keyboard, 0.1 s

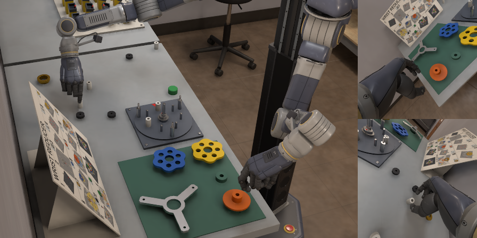R -307 1076 1452, 0 100 0, 24 0 -97, 19, tips 15 23 124, 15 71 126, 6 44 74, -10 41 66, -22 40 59. L 250 992 962, 0 100 0, 100 0 9, 41, tips 15 -19 124, 23 -75 125, 7 -75 126, -10 -40 66, -22 -39 60. Base. Camera 1125, 2 63 78, 100 -4 0

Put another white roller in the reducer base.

R> f7 L> x1
